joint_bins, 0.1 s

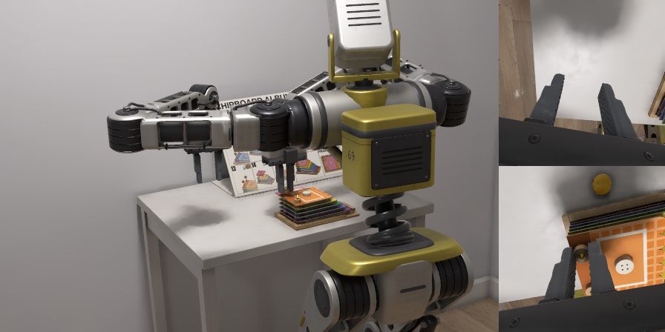R joints 105 -5 -108 99 -77 69 -88, 308 94 88, 0 0 -100, 14 -99 0, 16. L joints 98 78 -93 130 -85 93 -128, 324 297 144, 1 0 -100, 0 -100 0, 40. Torso joints 331. Base. Camera -1269 672 653, 92 -28 -29, -31 -95 -5

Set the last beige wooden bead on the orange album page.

128 128 128 128 128 128 128 20 128 128 128 128 128 128 128 93 128 128 128 128
